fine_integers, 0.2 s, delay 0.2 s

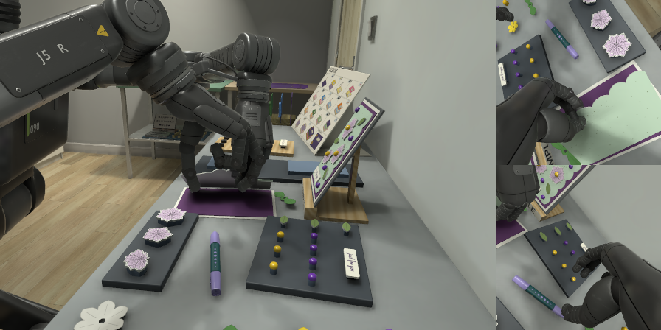R 455 -279 143, -1 0 -100, 99 15 -1, 50, tips 15 14 124, 24 79 125, 6 79 125, -10 40 66, -22 39 60. L 501 -62 86, -1 42 -91, 8 91 41, 0, tips 16 -50 122, 23 -64 124, 6 -61 125, -10 -43 56, -22 -42 51. Base. Camera 452 -743 325, 9 94 -32, 100 -8 3
45481,-27913,14280,-20447,-23768,23,4987,1497,1443,12448,2384,7926,12529,620,7935,12495,-970,4031,6589,-2171,3890,5960,50081,-6219,8621,-1199,-30424,-6617,0,1606,-4956,12214,2318,-6370,12448,641,-6072,12467,-1015,-4257,5594,-2179,-4164,5115,0,0,0

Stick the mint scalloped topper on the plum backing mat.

45496,-27926,14255,-20448,-23771,26,5001,1514,1443,12453,2382,7944,12530,612,7899,12546,-969,4030,6597,-2155,3892,5969,49961,-6299,8322,-1336,-30428,-6626,0,1591,-5055,12186,2254,-6267,12433,637,-5882,12343,-1033,-4281,5559,-2113,-4088,5188,0,4,-2
